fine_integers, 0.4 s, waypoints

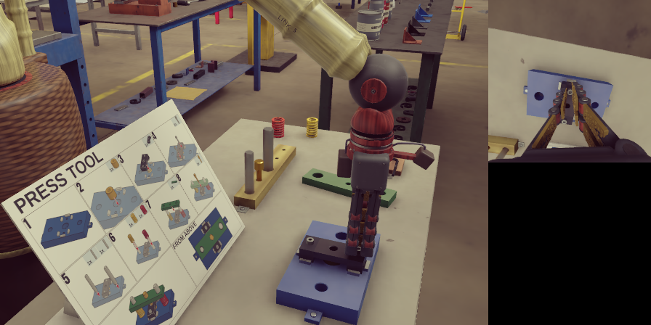R 819 -43 78, -1 0 -100, 16 -99 0, 11. Base. Camera 867 -752 567, -30 85 -44, 94 33 -1
81947,-4273,7777,-31301,-2527,114,1143,0,0,0

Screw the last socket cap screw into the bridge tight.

82081,-4315,7780,-31378,-2539,60,4118,1,3,-1
